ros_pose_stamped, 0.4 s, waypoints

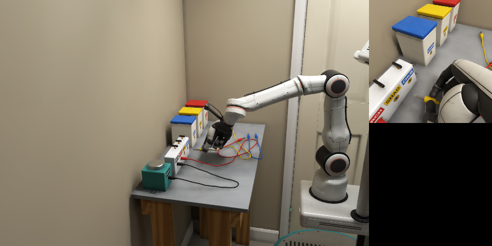R 639 88 896, 46 31 -83, 19 -95 -25, 0, tips 25 58 154, 25 86 155, 9 64 89, -14 61 80, -31 59 72. Base. Camera 282 1539 1624, 27 -89 -36, -96 -27 -4
pose: {position: {x: 0.6390, y: 0.0881, z: 0.8956}, orientation: {x: -0.955, y: -0.061, z: -0.249, w: 0.149}}
gripper: {position: 0.0000}
thumb: {thumb_x: 0.0246, thumb_y: 0.0580, thumb_z: 0.1539}
index: {index_x: 0.0252, index_y: 0.0862, index_z: 0.1555}
middle: {middle_x: 0.0093, middle_y: 0.0640, middle_z: 0.0889}
ring: {ring_x: -0.0141, ring_y: 0.0609, ring_z: 0.0797}
little: {little_x: -0.0310, little_y: 0.0591, little_z: 0.0722}
base: {forward: 0.0000, left: 0.0000, turn_left: 0.000}

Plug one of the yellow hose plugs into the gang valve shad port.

pose: {position: {x: 0.6498, y: 0.1239, z: 0.8881}, orientation: {x: -0.953, y: 0.046, z: -0.260, w: 0.151}}
gripper: {position: 0.0003}
thumb: {thumb_x: 0.0260, thumb_y: 0.0666, thumb_z: 0.1499}
index: {index_x: 0.0265, index_y: 0.0774, index_z: 0.1516}
middle: {middle_x: 0.0093, middle_y: 0.0633, middle_z: 0.0895}
ring: {ring_x: -0.0143, ring_y: 0.0613, ring_z: 0.0794}
little: {little_x: -0.0304, little_y: 0.0591, little_z: 0.0722}
